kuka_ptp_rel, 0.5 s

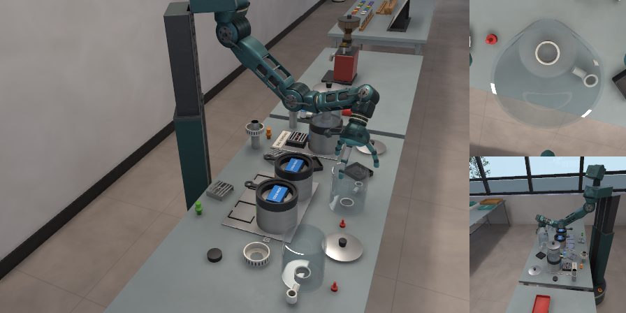R joints 34 45 65 -42 -107 -100, 470 -351 193, 0 0 -100, 62 78 0, 148, tips 0 -84 152, 73 42 152, -73 42 153. Torso joints 711. Base. Camera 67 -1544 1008, -1 84 -54, 100 -3 -5

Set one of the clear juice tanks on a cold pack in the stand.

PTP_REL {A1 0.05, A2 -1.27, A3 -7.35, A4 1.44, A5 6.18, A6 6.23}
GRIP(134.0)
SET_thumb({thumb_x 0.0, thumb_y 8.4, thumb_z 0.3})
SET_index({index_x -9.5, index_y -5.6, index_z 0.2})
SET_middle({middle_x 8.0, middle_y -4.2, middle_z 0.3})
